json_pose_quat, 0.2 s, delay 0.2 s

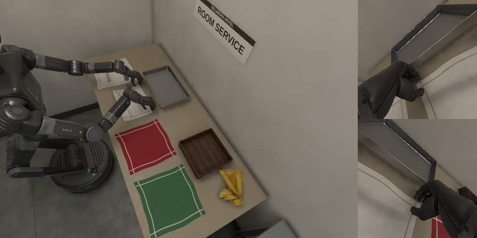R 640 -125 834, 0 0 -100, 100 0 0, 22, tips 15 28 125, 21 65 125, 4 65 125, -12 66 122, -28 68 110. L 646 116 836, 0 1 -100, -100 1 0, 23, tips 15 -28 125, 21 -65 125, 4 -65 125, -13 -66 122, -27 -68 110. Base. Camera 403 -901 1875, 31 47 -82, 89 -45 8
{"right": {"position": [0.640, -0.125, 0.834], "rotation": [0.001, 0.708, 0.706, 0.002], "gripper": 0.022, "thumb": [0.015, 0.028, 0.125], "index": [0.021, 0.065, 0.125], "middle": [0.004, 0.065, 0.125], "ring": [-0.012, 0.066, 0.122], "little": [-0.028, 0.068, 0.110]}, "left": {"position": [0.646, 0.116, 0.836], "rotation": [0.002, -0.704, 0.710, 0.003], "gripper": 0.023, "thumb": [0.015, -0.028, 0.125], "index": [0.021, -0.065, 0.125], "middle": [0.004, -0.065, 0.125], "ring": [-0.013, -0.066, 0.122], "little": [-0.027, -0.068, 0.110]}, "base": [0.000, 0.000, 0.000]}

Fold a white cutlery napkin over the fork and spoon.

{"right": {"position": [0.642, -0.127, 0.829], "thumb": [0.015, 0.027, 0.125], "index": [0.021, 0.066, 0.125]}, "left": {"position": [0.649, 0.115, 0.829], "rotation": [0.002, -0.704, 0.710, 0.002], "index": [0.021, -0.065, 0.126], "little": [-0.027, -0.068, 0.109]}}
